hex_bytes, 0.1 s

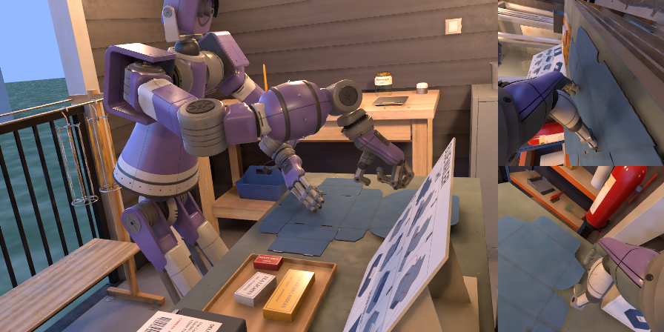R 252 355 918, -13 99 10, 93 16 -33, 29, tips 16 16 107, 16 78 108, 6 43 75, -10 40 66. L 139 454 1139, 70 68 -22, 26 5 96, 96, tips 15 13 123, 21 -107 124, 4 -106 125, -13 -107 122. Base. Camera 468, -3 28 96, 99 11 0

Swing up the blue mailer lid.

8048BE87C8137FC8EEB2480080080080080080080080080080080080080080080080080080011F80080080080181980B800800800800800800800800800
